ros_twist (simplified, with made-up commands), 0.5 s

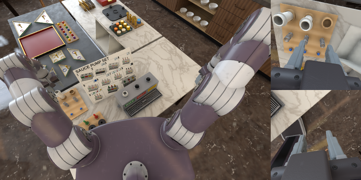R 331 -456 1070, -1 0 -100, 1 -100 0, 48. L 483 450 961, -2 -1 -100, 46 -89 0, 50. Base. Camera 7 -9 1696, 46 -7 -89, -15 -99 0

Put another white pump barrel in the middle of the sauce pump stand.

right_twist: {linear: {x: 0.000, y: 0.001, z: 0.000}, angular: {x: 0.00, y: 0.00, z: 0.00}}
right_gripper: {position: 0.048}
left_twist: {linear: {x: 0.017, y: 0.080, z: -0.077}, angular: {x: 0.00, y: 0.00, z: 0.00}}
left_gripper: {position: 0.050}
cmd_vel: {linear: {x: 0.000, y: 0.000}, angular: {z: 0.000}}
